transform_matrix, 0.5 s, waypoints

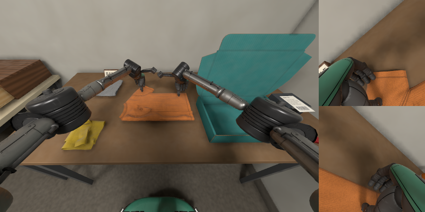R 709 -129 26, -3 -13 -99, 98 -22 0, 36, tips 15 21 124, 21 72 125, 4 72 125, -13 73 122, -28 75 109. L 759 113 25, 1 0 -100, -100 0 -1, 39, tips 15 -20 124, 21 -74 125, 4 -74 125, -13 -75 121, -27 -77 109. Base. Head 0 35. Camera 163 0 452, 70 0 -71, 0 -100 0
right matrix: 0.217 0.976 -0.032 0.709 0.968 -0.219 -0.125 -0.129 -0.129 -0.004 -0.992 0.026; gripper: 0.036; thumb: 0.015 0.021 0.124; index: 0.021 0.072 0.125; middle: 0.004 0.072 0.125; ring: -0.013 0.073 0.122; little: -0.028 0.075 0.109
left matrix: -0.003 -1.000 0.007 0.759 -1.000 0.003 0.001 0.113 -0.001 -0.007 -1.000 0.025; gripper: 0.039; thumb: 0.015 -0.020 0.124; index: 0.021 -0.074 0.125; middle: 0.004 -0.074 0.125; ring: -0.013 -0.075 0.121; little: -0.027 -0.077 0.109
base: 0.000 0.000 0.000
head: -0.001 0.619

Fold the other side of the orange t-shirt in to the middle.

right matrix: 0.217 0.976 -0.032 0.709 0.968 -0.219 -0.125 -0.129 -0.129 -0.004 -0.992 0.019
left matrix: -0.003 -1.000 0.008 0.759 -1.000 0.003 0.001 0.113 -0.001 -0.008 -1.000 0.019; ring: -0.012 -0.075 0.121; little: -0.027 -0.076 0.109
